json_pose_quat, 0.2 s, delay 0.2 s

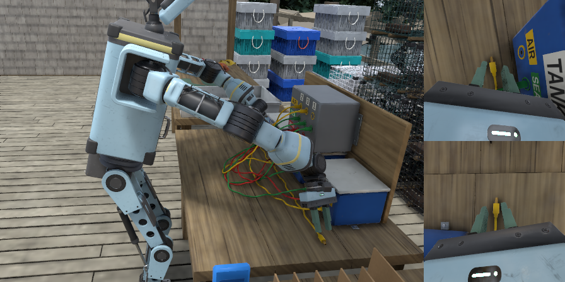R 584 -468 49, 10 -49 -86, -97 -23 2, 30. L 584 354 51, 18 46 -87, 93 -36 0, 33. Base. Camera 72 -1358 738, 14 91 -38, 99 -14 3
{"right": {"position": [0.584, -0.468, 0.049], "rotation": [0.169, 0.759, -0.596, 0.200], "gripper": 0.030}, "left": {"position": [0.584, 0.354, 0.051], "rotation": [0.144, -0.797, -0.546, -0.213], "gripper": 0.033}, "base": [0.000, 0.000, 0.000]}

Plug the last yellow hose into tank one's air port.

{"right": {"position": [0.584, -0.468, 0.044], "rotation": [0.168, 0.762, -0.592, 0.201]}, "left": {"position": [0.585, 0.358, 0.049], "rotation": [0.141, -0.789, -0.558, -0.215], "gripper": 0.030}}
